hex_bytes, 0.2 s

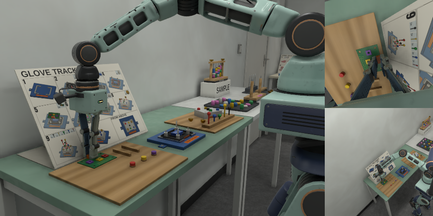R -208 296 750, 0 100 -1, -84 0 53, 11. Base. Camera 1147, 0 22 98, 100 -1 0

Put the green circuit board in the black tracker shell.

7FD7F575E80480081DFFE800800800
